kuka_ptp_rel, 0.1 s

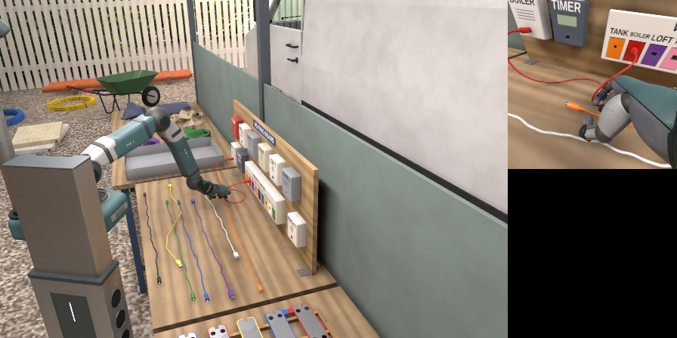R joints 29 66 95 -30 48, 639 -282 26, 50 23 -83, 42 -91 0, 14, tips 17 26 107, 17 67 108, 7 43 74. Torso joints 707. Base. Camera -1081 -852 964, 89 20 -40, 20 -98 -4

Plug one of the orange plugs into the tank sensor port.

PTP_REL {A1 -0.26, A2 0.58, A3 -1.25, A4 0.68, A5 0.00}
GRIP(14.8)
